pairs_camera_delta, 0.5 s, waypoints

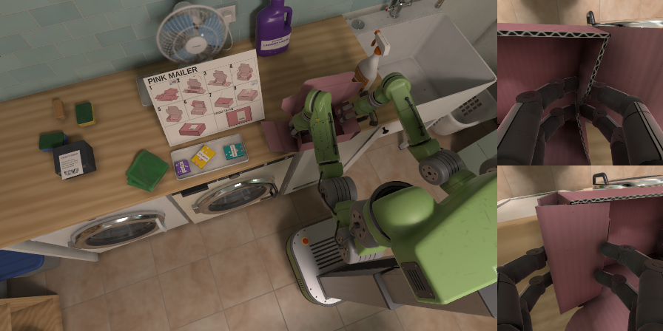R 406 -195 1219, -36 29 89, -92 9 -39, 50, tips 18 -36 146, 18 31 144, -18 25 142, -18 -35 147. L 204 -140 1228, -12 29 95, -96 20 -18, 0, tips 18 6 147, 18 -7 146, -18 -8 145, -18 6 146. Base. Camera 2021, 2 -36 -93

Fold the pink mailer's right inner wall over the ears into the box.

R: position x=+6 y=-1 z=+0 rotation rx=-2.4 ry=-5.7 rz=+1.9 grip=+2 thumb thumb_x=+0 thumb_y=-1 thumb_z=+0 index index_x=+0 index_y=+1 index_z=+0 middle middle_x=+0 middle_y=+1 middle_z=+1 ring ring_x=+0 ring_y=-2 ring_z=+0 | L: position x=-2 y=+4 z=+8 rotation rx=-0.6 ry=+0.2 rz=-0.1 grip=+1 thumb thumb_x=+1 thumb_y=-11 thumb_z=-5 index index_x=+0 index_y=+16 index_z=-8 middle middle_x=+0 middle_y=+13 middle_z=-6 ring ring_x=+0 ring_y=-14 ring_z=-7 | base forward=+0 left=+0 turn_left=+0.0
